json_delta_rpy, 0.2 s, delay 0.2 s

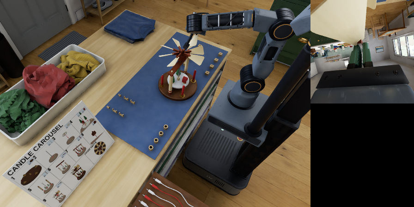R 399 -16 415, 16 -75 -64, 98 17 5, 7. Base. Camera 66 910 1083, 32 -50 -81, -84 -54 0

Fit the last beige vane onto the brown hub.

{"arm": {"position": {"x": 5.6, "y": 21.8, "z": -9.8}, "rotation": {"roll": 0.7, "pitch": 1.0, "yaw": 8.1}, "grip": 0.00}}
